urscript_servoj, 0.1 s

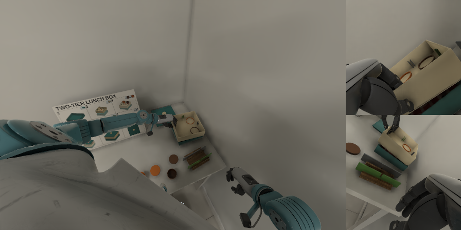R joints 3 29 -33 131 19 -74 9, 330 -109 895, 0 0 -100, 79 61 0, 18, tips 15 30 124, 21 63 125, 4 63 125. L joints 17 51 -39 84 112 -18 -66, 486 278 840, 31 -27 -91, -74 53 -41, 0, tips 14 -40 124, 21 -52 125, 6 -54 125. Torso joints 388. Base. Head 32 48. Camera 110 42 1442, 56 36 -75, 53 -85 0
servoj([0.0496, 0.5028, -0.5817, 2.2820, 0.3350, -1.2997, 0.1524]) # right
rq_move(207) # right
set_thumb([0.015, 0.030, 0.124]) # right
set_index([0.021, 0.063, 0.125]) # right
set_middle([0.004, 0.063, 0.125]) # right
servoj([0.2893, 0.8868, -0.6753, 1.4747, 1.9497, -0.3088, -1.1499]) # left
rq_move(255) # left
set_thumb([0.014, -0.040, 0.124]) # left
set_index([0.021, -0.052, 0.125]) # left
set_middle([0.006, -0.054, 0.125]) # left
set_torso([0.388])
set_base([0.000, 0.000, 0.0000])
set_head([0.5631, 0.8408])

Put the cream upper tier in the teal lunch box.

servoj([0.0485, 0.5032, -0.5817, 2.2830, 0.3344, -1.2992, 0.1527]) # right
set_index([0.021, 0.064, 0.125]) # right
set_middle([0.004, 0.064, 0.125]) # right
servoj([0.3036, 0.8770, -0.6949, 1.4508, 1.9494, -0.3101, -1.1083]) # left
set_thumb([0.024, -0.079, 0.100]) # left
set_index([0.019, -0.028, 0.111]) # left
set_middle([0.005, -0.038, 0.115]) # left
set_base([0.000, 0.000, 0.0002])
set_head([0.5613, 0.8413])
